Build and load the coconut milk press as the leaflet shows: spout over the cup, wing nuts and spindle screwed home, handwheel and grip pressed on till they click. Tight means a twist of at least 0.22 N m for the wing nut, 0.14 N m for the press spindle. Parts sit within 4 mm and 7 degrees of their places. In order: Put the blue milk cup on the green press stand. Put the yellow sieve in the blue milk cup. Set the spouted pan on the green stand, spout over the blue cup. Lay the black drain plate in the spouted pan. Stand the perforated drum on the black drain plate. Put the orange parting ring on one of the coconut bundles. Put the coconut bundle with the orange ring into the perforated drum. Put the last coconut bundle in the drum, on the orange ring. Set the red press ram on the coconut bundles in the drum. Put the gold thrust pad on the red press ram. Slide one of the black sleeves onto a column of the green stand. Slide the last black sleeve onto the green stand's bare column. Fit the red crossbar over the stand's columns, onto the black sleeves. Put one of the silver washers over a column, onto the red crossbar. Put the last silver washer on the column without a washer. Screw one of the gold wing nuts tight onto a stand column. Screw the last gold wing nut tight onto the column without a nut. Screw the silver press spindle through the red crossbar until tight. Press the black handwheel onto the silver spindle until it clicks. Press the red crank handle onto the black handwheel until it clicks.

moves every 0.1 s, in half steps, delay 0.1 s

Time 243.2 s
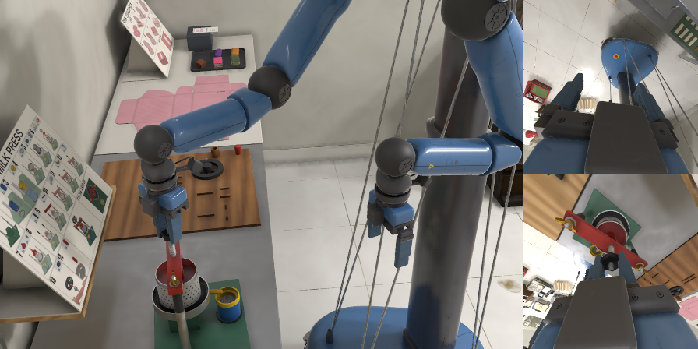C534 R441710504500600500426500567027e498652560 L556719496500600500462500592094e629673526

R502500499500602500500
R502500499500602500500
R502500499500600500500
R502500499500600500500
R502500499500600500500
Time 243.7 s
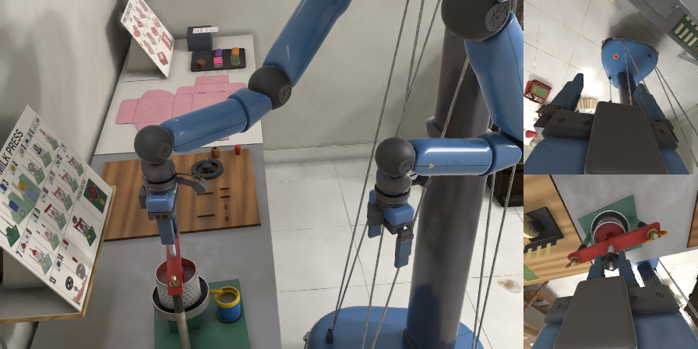C534 R441710504500600500512500599027e498652560 L556719496500600500462500592094e629673526

R502500499500602500500
R502500499500602500500
R502500499500600500500
R502500499500600500500
R502500499500602500500
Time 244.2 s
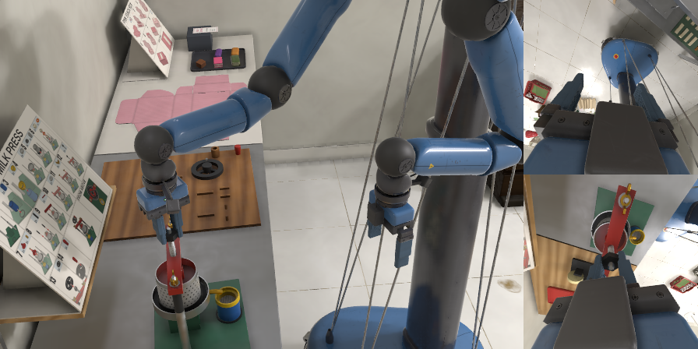C534 R441711504500600500588500547027e498652560 L556719496500600500462500592094e629673526

R502500499500602500500
R502500499500598500500
R502500499500586500500
R502500499500568500514
R501500497500538500500
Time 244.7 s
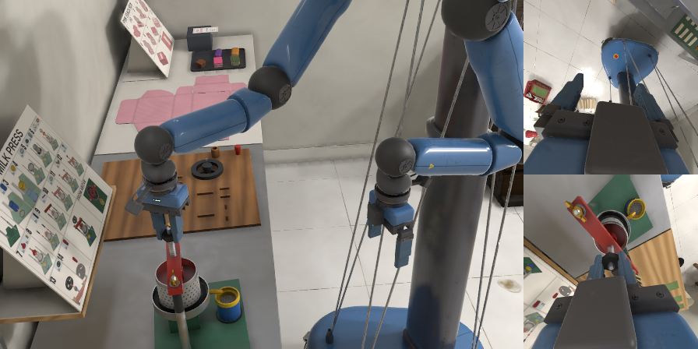C534 R441711504500600500593500462027e498652560 L556719496500600500462500592094e629673526

R501500497500514500500
hold
hold
hold
hold
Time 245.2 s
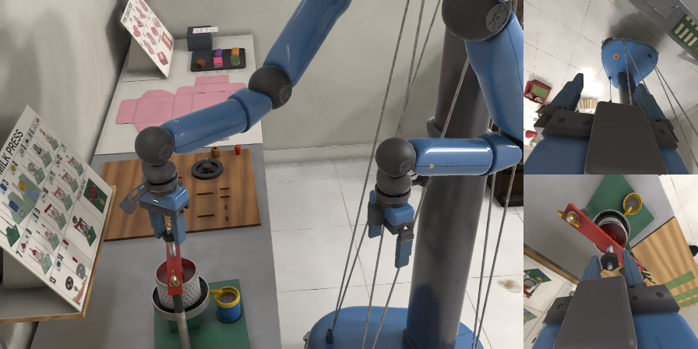C534 R441711503500600500588500452041e498652560 L557719496500600500462500592094e629673526

R499498503
hold
hold
hold
R500500500500456500500
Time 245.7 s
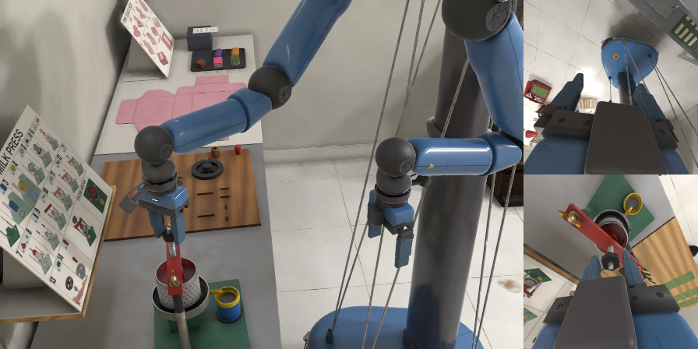C534 R441711504500600500588500452041e498652560 L557719496500600500462500592094e629673526

R500500500500414500500
R500500500500400500500
R500500500500400500500
R500498500500400500500
R502498499500400500500
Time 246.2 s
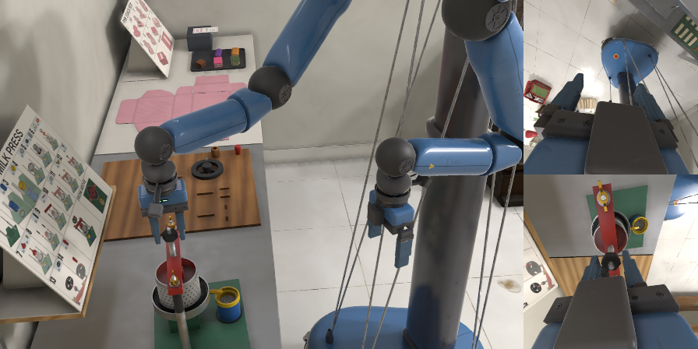C534 R441711504500600500596500529041e498652560 L556719496500600500462500592094e629673526

R503500501500400500500
R501500502500398500500
R500500500500398500500
R500500500500400500500
R500500500502400499500
